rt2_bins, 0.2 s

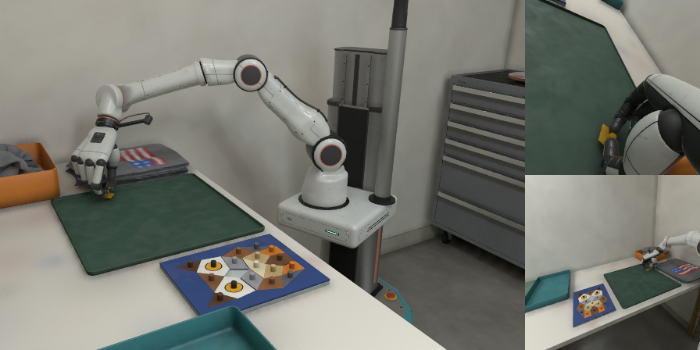R 640 -390 13, 5 2 -100, 89 45 5, 0, tips 24 51 154, 26 80 156, 9 62 93, -14 58 83, -31 58 75. Base. Camera 1448 772 575, -75 -56 -35, -60 80 1

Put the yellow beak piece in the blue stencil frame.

0 128 130 140 128 128 128 255 128 128 128 128 128 128 128 128 128 128 129 127 128 128 128 128 128 128
